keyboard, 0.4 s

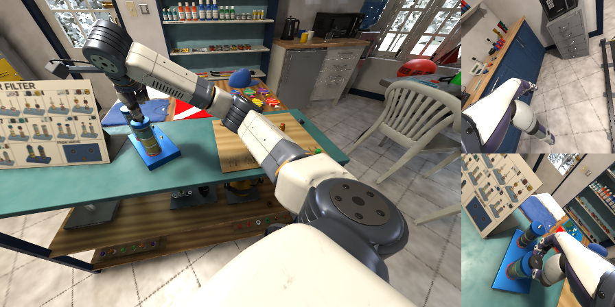R -301 257 442, -1 100 0, -49 0 87, 25, tips 10 26 124, 25 65 125, 7 67 125, -10 43 56, -22 41 51. L -569 243 -543, 0 100 0, 64 0 77, 96, tips 15 12 123, 21 -106 124, 4 -106 125, -13 -107 122, -28 -104 102. Base. Head -43 44. Camera 447, 0 69 72, 100 0 0

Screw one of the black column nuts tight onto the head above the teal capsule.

R> a1 r1 z16 thumb -9 -29 5 index 3 17 2 middle 1 18 3 ring 0 0 2 little -1 0 2
